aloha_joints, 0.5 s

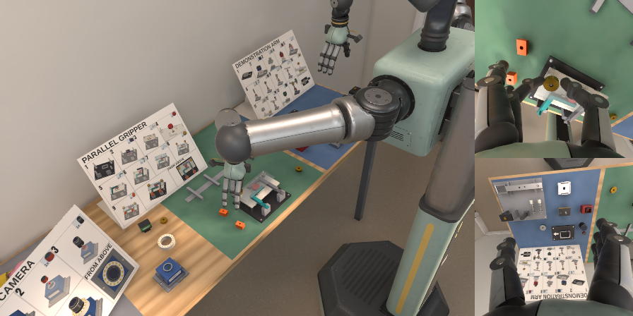R joints 138 37 -123 122 -70 31 79, 447 -187 343, 0 0 -100, 0 100 0, 126, tips 0 -75 145, 23 74 147, 0 74 147, -23 74 147. L joints 97 61 -121 106 -65 -4 -113, 465 371 77, 0 1 -100, 41 -91 -1, 24, tips 0 20 143, 23 -77 146, 0 -22 146, -23 -77 145. Torso joints 769. Base. Camera -268 995 1098, 56 -49 -67, -71 -69 -9
[1.688, 1.073, -2.109, 1.852, -1.136, -0.077, -1.965, 0.19, 0.000, 0.020, 0.143, 0.023, -0.077, 0.146, 0.000, -0.022, 0.146, -0.023, -0.077, 0.145, 2.414, 0.650, -2.144, 2.128, -1.216, 0.539, 1.384, 1.00, 0.000, -0.075, 0.145, 0.023, 0.074, 0.147, 0.000, 0.074, 0.147, -0.023, 0.074, 0.147, 0.769, 0.000, 0.000, 0.000]

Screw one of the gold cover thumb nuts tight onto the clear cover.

[1.713, 1.034, -2.080, 1.935, -1.197, -0.064, -1.543, 0.23, 0.000, 0.024, 0.143, 0.023, -0.084, 0.142, 0.000, -0.023, 0.145, -0.023, -0.084, 0.142, 2.411, 0.646, -2.145, 2.120, -1.215, 0.541, 1.379, 1.00, 0.000, -0.075, 0.145, 0.023, 0.074, 0.147, 0.000, 0.074, 0.147, -0.023, 0.074, 0.147, 0.769, 0.000, 0.000, 0.000]
